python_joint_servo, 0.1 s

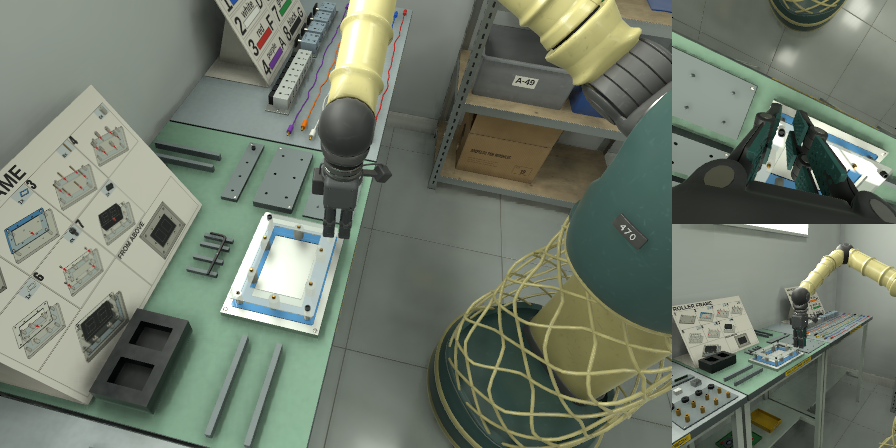R joints 128 49 43 121 104 65 84, 623 -238 929, -1 0 -100, 41 91 0, 18. Torso joints 605. Base. Camera 843 234 1568, -26 -57 -77, -94 34 6
arm.servo_j([2.241, 0.850, 0.758, 2.119, 1.820, 1.135, 1.459])
arm.gripper.move(0.018)
torso.move(0.605)
base.move(0.000, 0.000, 0.000)

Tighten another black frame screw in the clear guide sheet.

arm.servo_j([2.222, 0.874, 0.783, 2.120, 1.806, 1.157, 1.030])
